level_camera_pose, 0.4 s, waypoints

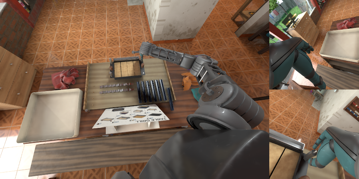R 63 694 598, 0 100 0, 6 0 100, 19, tips 12 23 124, 16 71 125, 7 43 69, -10 41 62. L -507 336 -254, 0 100 0, 77 0 -64, 96, tips 15 12 123, 21 -106 124, 4 -106 125, -13 -107 122. Base. Head -50 68. Camera 1658, 0 93 37, 100 0 0
R516673400500600500506500600019t500500500i500500500m500500500r500500500 L373584186500600500577500436096t500500500i500500500m500500500r500500500 B500500500 E500500

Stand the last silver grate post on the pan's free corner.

R515662399500600500506500600017t502501501i500498500m499500505r500500504
